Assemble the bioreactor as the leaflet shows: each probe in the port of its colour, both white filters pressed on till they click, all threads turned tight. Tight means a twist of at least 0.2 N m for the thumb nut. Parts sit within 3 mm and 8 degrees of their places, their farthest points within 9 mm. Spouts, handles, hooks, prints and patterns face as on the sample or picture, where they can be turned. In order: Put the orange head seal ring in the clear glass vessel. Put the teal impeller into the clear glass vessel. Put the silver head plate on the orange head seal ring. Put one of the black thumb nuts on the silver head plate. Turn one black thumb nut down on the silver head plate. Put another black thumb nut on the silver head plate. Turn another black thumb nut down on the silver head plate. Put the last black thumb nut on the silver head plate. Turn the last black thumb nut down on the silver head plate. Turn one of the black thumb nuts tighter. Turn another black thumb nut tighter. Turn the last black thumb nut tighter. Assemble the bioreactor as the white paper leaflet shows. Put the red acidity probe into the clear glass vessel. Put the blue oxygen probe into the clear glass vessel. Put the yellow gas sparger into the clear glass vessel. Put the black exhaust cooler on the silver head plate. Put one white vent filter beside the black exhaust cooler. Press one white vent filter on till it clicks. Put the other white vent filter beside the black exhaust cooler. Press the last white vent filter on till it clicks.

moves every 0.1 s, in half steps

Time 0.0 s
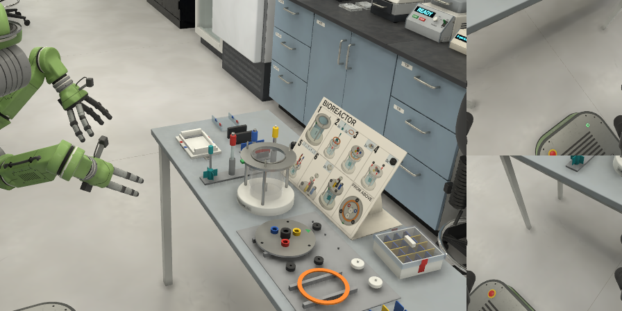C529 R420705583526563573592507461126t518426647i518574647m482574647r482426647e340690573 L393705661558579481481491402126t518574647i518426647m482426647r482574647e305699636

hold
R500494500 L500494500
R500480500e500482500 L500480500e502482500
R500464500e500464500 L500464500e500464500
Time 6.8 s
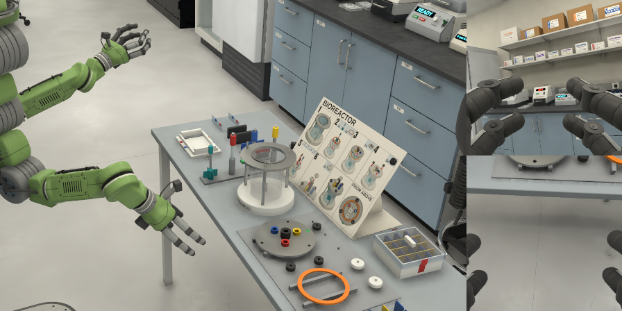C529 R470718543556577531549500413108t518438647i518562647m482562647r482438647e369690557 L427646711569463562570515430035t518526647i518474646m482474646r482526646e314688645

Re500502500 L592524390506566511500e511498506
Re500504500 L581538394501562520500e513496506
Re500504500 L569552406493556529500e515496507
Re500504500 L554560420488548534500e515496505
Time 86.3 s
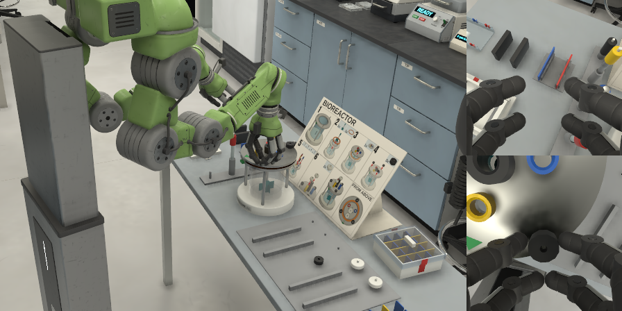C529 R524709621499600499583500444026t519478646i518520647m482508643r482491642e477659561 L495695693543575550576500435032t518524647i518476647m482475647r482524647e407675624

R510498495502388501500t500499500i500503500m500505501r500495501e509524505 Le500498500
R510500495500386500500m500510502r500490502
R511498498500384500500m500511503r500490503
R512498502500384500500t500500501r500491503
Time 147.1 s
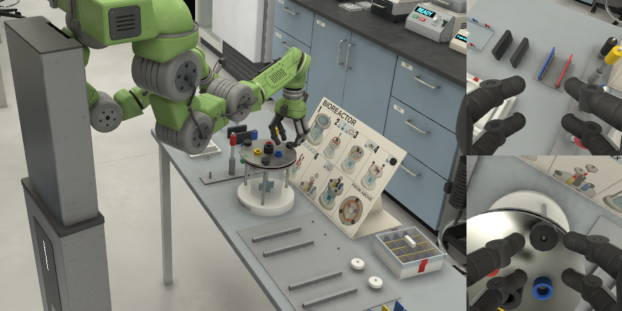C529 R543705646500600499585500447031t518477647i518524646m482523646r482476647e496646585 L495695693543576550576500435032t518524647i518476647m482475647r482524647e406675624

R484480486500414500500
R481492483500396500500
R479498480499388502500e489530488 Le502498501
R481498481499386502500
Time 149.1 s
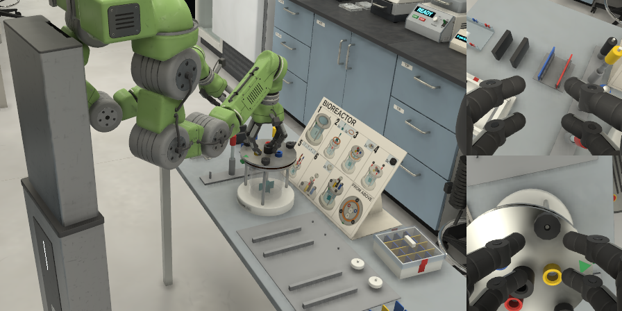C529 R524703629500600501406500466031t518477647i518524646m482523646r482476647e481663569 L495695693543575550576500435032t518524647i518476647m482475647r482524647e406674624

R489512488498428499500
R492520491498450499500
R493524496500474500500
R497526497500490500500
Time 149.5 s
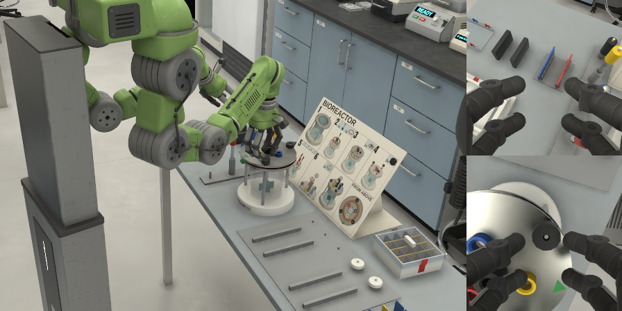C529 R523706627500600500426500433031t518477647i518524646m482523646r482476647e480668567 L495695693543576550576500435032t518524647i518476647m482475647r482524647e407674624

R499520497
hold
hold
Rt500501500
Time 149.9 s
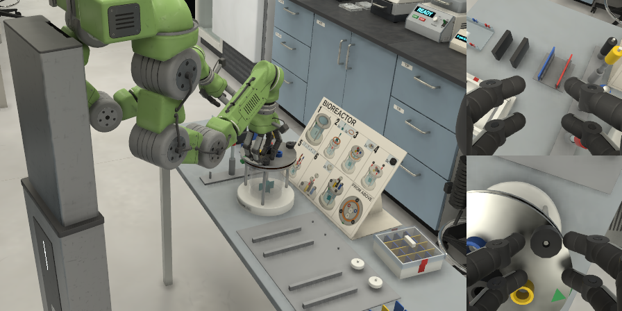C529 R523709627500600500427500432031t518477647i518524646m482523646r482476646e479669567 L495695693543575550576500435032t518524647i518476647m482475647r482524647e407674624

R498500499t500507500i500495500m500495500r500506500
R496500499t500511500i500489500m500489500r500512500
Rt500506500i500489500
R498498499500504500500t500500499i500502500m500495500r500505500e501488498 Le502502501
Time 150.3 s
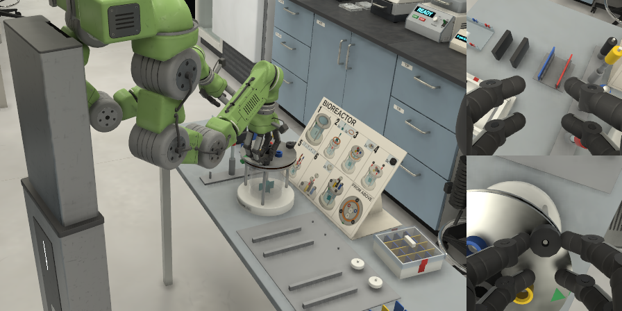C529 R522709627500600500427500432022t518482648i518520648m482515646r482485647e479669567 L495695693543575550576500435032t518524647i518476647m482475647r482524647e407674624

R500500500500508500500t500504499i500496499
R502500501500516500500t500521491i500473488m500478489r500523488
R502500501500532500500t500536480i500452470m500459471r500542470
R504500501502550501500t500544468i500443451m500453456r500547455
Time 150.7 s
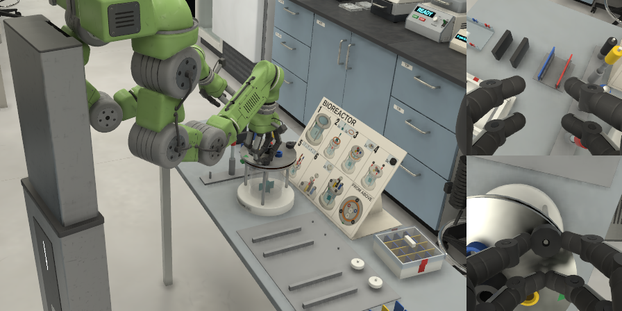C529 R523709627500600500418500442019t518484647i518520647m482506642r482496642e479667567 L495695693543576550576500435032t518524647i518476647m482475647r482524647e407675624

R508498503502574501500t500541471i500445456m500459464r500540464
R512498502500596500500t500540473i500447459m500461468r500538468
R513498500500606500500t501539474i500448460m500462469
R513498498500608500500
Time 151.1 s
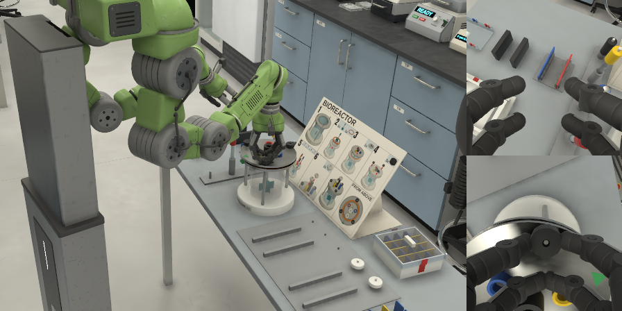C529 R526709628500600500400500502019t518485646i518519646m482505642r482496642e480664567 L495695693543575550576500435032t518524647i518476647m482475647r482524647e407674624

R512498496500608500500r500537469
R511498493500608500500
R510498491501608498500
R506498489501610498500e500490494
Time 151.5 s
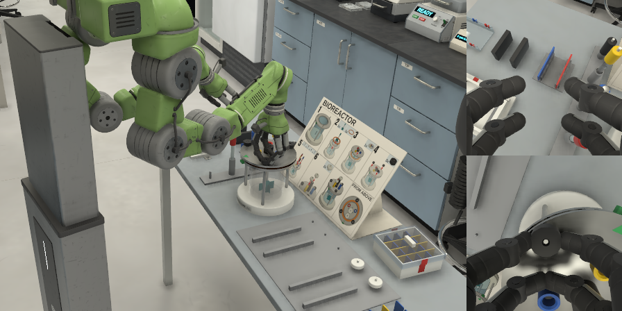C529 R529710626500600500431500572019t519485646i518519646m482505642r482496642e481659567 L495695693543575550576500435032t518524647i518476647m482475647r482524647e407674624

R505498487500610500500
R502498488500608500500
R498498487500608500500e497492490
R496498488500608500500e495496490 Le502504501
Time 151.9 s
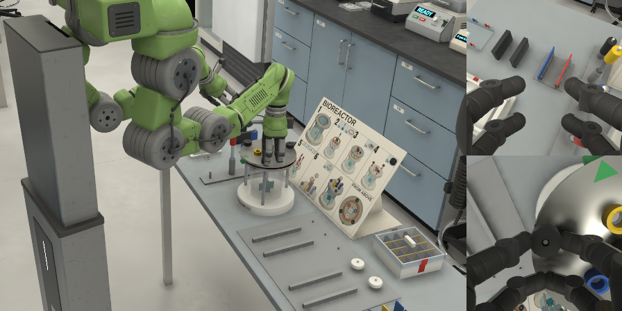C529 R530710623500600500502500600019t519484646i518519646m482505642r482496642e481657565 L495695692543575550576500435032t518524647i518476647m482475647r482524647e407675624

R493498489500610500500t499539474m500462468r500538468e493504489
R491498489501610498500e492510491 Le500498500
R488498492501608498500e491510490
R487498494501606498500t500540473i501447459m500461467r500539467e491506490
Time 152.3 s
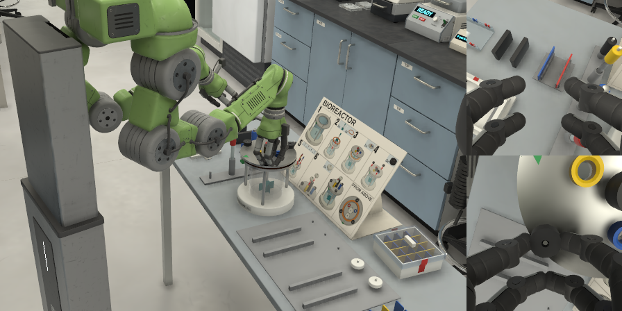C529 R528710620500600499572500569019t518484646i518519646m482505642r482496642e479658562 L495695693543575550576500435032t518524647i518476647m482475647r482524647e407675624

R489498496500594500500e494504494
R492498497500580500500e495504496
R492498499500566500500e495502496
R494498500501558498500e497504497
